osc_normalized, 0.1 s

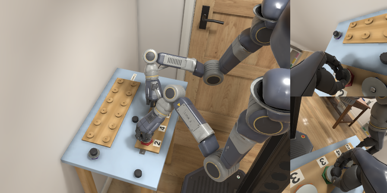R 444 -62 57, 0 0 -100, -47 88 0, 23, tips 15 28 124, 24 66 125, 6 66 125, -10 40 62, -21 39 56. L 444 105 53, -1 0 -100, -69 -72 1, 23, tips 16 -28 124, 24 -67 125, 6 -66 125, -10 -40 62, -21 -40 56. Base. Camera 257 710 935, 21 -67 -72, -95 -30 0

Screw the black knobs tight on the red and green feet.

[0.000, -0.002, -0.003, -0.001, 0.000, -0.304, 0.82, 0.000, 0.000, 0.000, 0.000, 0.000, 0.000, 0.000, 0.000, 0.000, 0.000, 0.002, -0.008, 0.000, 0.000, 0.000, 0.000, 0.002, -0.002, -0.001, -0.004, -0.307, 0.82, 0.000, 0.000, 0.000, 0.001, 0.006, -0.003, 0.000, 0.000, 0.000, 0.000, 0.000, -0.008, 0.000, 0.000, 0.000, 0.000, 0.000, 0.000]
